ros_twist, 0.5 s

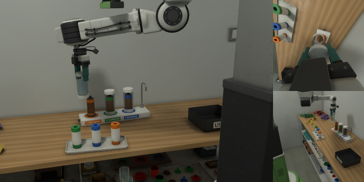R 865 187 273, 0 0 -100, 96 28 0, 58. Base. Camera -515 594 613, 85 -45 -28, -47 -88 -2

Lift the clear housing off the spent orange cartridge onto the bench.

twist: {linear: {x: -0.078, y: 0.112, z: -0.177}, angular: {x: 0.00, y: 0.01, z: -0.62}}
gripper: {position: 0.048}
cmd_vel: {linear: {x: 0.000, y: 0.000}, angular: {z: 0.000}}
